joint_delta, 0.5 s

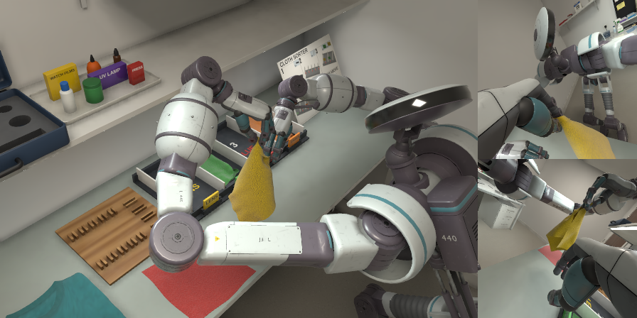R joints 106 47 -64 112 125 -66 -51, 588 -17 165, -10 32 -94, -30 89 34, 35, tips 22 30 153, 30 85 154, 6 85 154. L joints 134 56 -70 108 154 -100 -66, 503 185 376, -14 -14 -98, 72 66 -20, 0, tips 18 -53 153, 32 -62 154, 5 -65 156. Torso joints 310. Base. Camera -143 965 1131, 53 -57 -63, -72 -69 2

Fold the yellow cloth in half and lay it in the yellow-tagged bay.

R498497501492504494495501t500500500i500500500m500500500 L499492501500503487495500t506472488i497515493m502513493 B500500500
